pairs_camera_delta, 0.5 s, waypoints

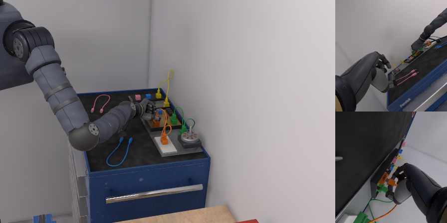R -35 23 1710, 85 25 46, -37 -34 86, 7, tips 18 31 107, 18 61 108, 6 45 62, -10 43 56, -22 42 51. L -473 -136 1811, 70 65 29, -71 61 35, 8, tips 17 -30 106, 18 -64 108, 6 -43 74, -10 -40 66, -21 -39 60. Base. Camera 841, 6 -89 -45

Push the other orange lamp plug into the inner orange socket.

R: position x=-1 y=+7 z=+2 rotation rx=+2.4 ry=-0.4 rz=+1.0 grip=-7 thumb thumb_x=+3 thumb_y=+25 thumb_z=-16 index index_x=+6 index_y=-25 index_z=-18 middle middle_x=+0 middle_y=+0 middle_z=+0 ring ring_x=+0 ring_y=+0 ring_z=+0 little little_x=+0 little_y=+0 little_z=+0 | L: position x=+0 y=+0 z=+1 rotation rx=-0.1 ry=+0.0 rz=+0.0 grip=+1 thumb thumb_x=+0 thumb_y=+0 thumb_z=+0 index index_x=+0 index_y=+0 index_z=+0 middle middle_x=+0 middle_y=+0 middle_z=+0 ring ring_x=+0 ring_y=+0 ring_z=+0 little little_x=+0 little_y=+0 little_z=+0 | base forward=+0 left=+0 turn_left=+0.0
